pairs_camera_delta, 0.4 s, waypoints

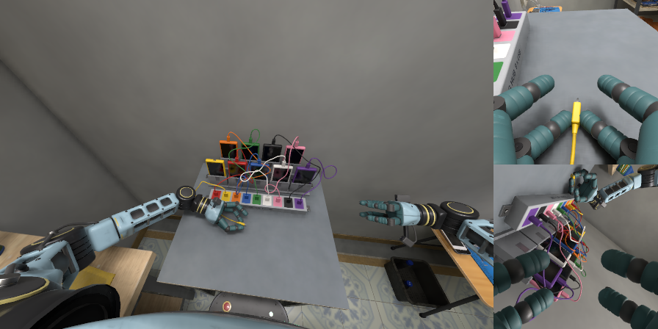R 353 140 511, -95 -2 30, -29 -11 -95, 37, tips 19 -27 111, 19 27 111, -19 27 111, -19 -27 111. L -22 211 611, 91 41 9, -27 72 -64, 37, tips 19 26 131, 19 -26 131, -19 -10 130, -19 10 130. Base. Camera 623, 0 -67 -75

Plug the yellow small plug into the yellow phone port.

R: position x=+0 y=+0 z=+0 grip=-1 thumb thumb_x=+0 thumb_y=+0 thumb_z=+0 index index_x=+0 index_y=+1 index_z=+0 middle middle_x=+0 middle_y=+0 middle_z=+0 ring ring_x=+0 ring_y=+0 ring_z=+0 | L: position x=+0 y=-20 z=-21 rotation rx=+0.9 ry=+0.0 rz=+0.0 grip=-1 thumb thumb_x=+0 thumb_y=+0 thumb_z=+0 index index_x=+0 index_y=+0 index_z=+0 middle middle_x=+0 middle_y=+9 middle_z=-4 ring ring_x=+0 ring_y=-11 ring_z=-4
